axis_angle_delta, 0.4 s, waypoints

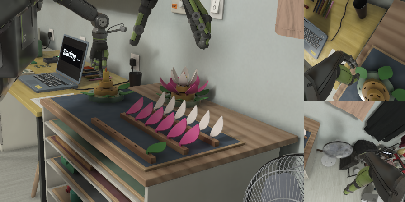R 421 -378 387, 0 -1 -100, 100 0 0, 96, tips 15 -12 123, 21 106 124, 4 106 125, -13 107 122, -28 104 102. L 275 632 85, 7 -57 -82, 11 -81 58, 22, tips 15 -28 124, 23 -65 125, 6 -65 126, -10 -41 63, -22 -39 57. Base. Camera 334 -1085 493, 9 95 -29, 100 -8 4

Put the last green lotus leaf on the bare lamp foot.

right position: 0.0 -0.1 0.0
left position: 2.8 -6.1 4.0; rotation: -0.20 0.03 -0.98 7.1; gripper: 2.0; thumb: 0.0 -0.1 0.0; index: 0.0 0.1 0.0; middle: 0.0 0.1 -0.1; ring: 0.0 0.1 0.2; little: 0.0 0.0 0.2
base: 0.0 0.0 0.0
